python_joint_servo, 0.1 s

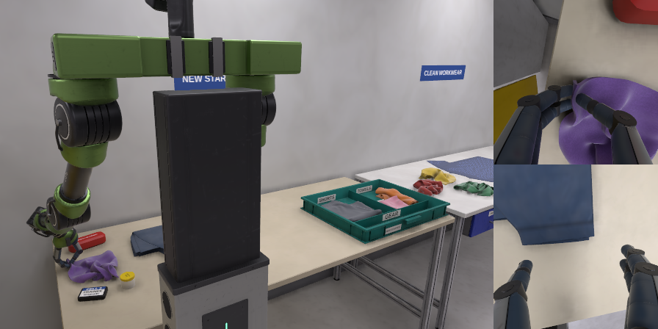R joints 2 6 101 33 -104 96, 509 -199 146, 4 -14 -99, 0 -99 14, 126, tips 0 -75 146, 12 74 146, -12 74 147. L joints 15 32 42 43 -77 72, 645 294 26, 9 0 -100, 18 -98 2, 1, tips 0 9 141, 12 -10 144, -12 -10 144. Torso joints 759. Base. Camera -826 326 815, 83 -49 -28, -51 -86 0
right.servo_j([0.041, 0.107, 1.765, 0.576, -1.809, 1.670])
right.gripper.move(0.126)
right.move_thumb(0.000, -0.075, 0.146)
right.move_index(0.012, 0.074, 0.146)
right.move_middle(-0.012, 0.074, 0.147)
left.servo_j([0.262, 0.553, 0.730, 0.743, -1.336, 1.255])
left.gripper.move(0.001)
left.move_thumb(0.000, 0.009, 0.141)
left.move_index(0.012, -0.010, 0.144)
left.move_middle(-0.012, -0.010, 0.144)
torso.move(0.759)
base.move(0.000, 0.000, 0.000)

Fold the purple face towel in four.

right.move_index(0.012, 0.074, 0.147)
left.servo_j([0.263, 0.430, 0.995, 0.750, -1.392, 1.289])
left.gripper.move(0.000)
left.move_thumb(0.000, -0.002, 0.136)
left.move_index(0.012, 0.000, 0.140)
left.move_middle(-0.012, -0.001, 0.140)
